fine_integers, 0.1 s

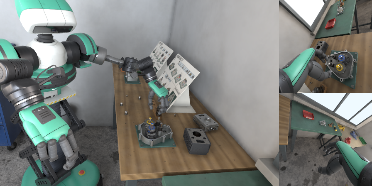R 578 -299 223, -1 1 -100, 100 8 -1, 58, tips 15 10 125, 24 83 125, 6 84 126, -10 40 66, -22 39 59. L 567 211 130, 0 0 -100, -100 4 0, 38, tips 15 -20 124, 24 -73 125, 6 -73 126, -10 -41 62, -22 -39 56. Base. Camera 911 -485 574, -49 76 -43, 81 58 10
57785,-29875,22333,-21297,-22964,3,5833,1543,1008,12479,2389,8292,12531,624,8390,12556,-980,4043,6611,-2165,3944,5921,56687,21136,13040,-21789,22575,12,3752,1469,-2043,12437,2403,-7271,12540,573,-7319,12560,-995,-4061,6246,-2195,-3924,5604,0,0,0

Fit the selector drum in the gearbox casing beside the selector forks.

57769,-29882,22307,-21307,-22969,14,5846,1533,1034,12480,2387,8310,12532,624,8384,12561,-985,4009,6568,-2149,3944,5926,54947,26492,12644,-20542,23854,0,3765,1483,-2056,12440,2400,-7277,12537,570,-7327,12556,-999,-4046,6478,-2087,-3923,5739,-8,25,-1
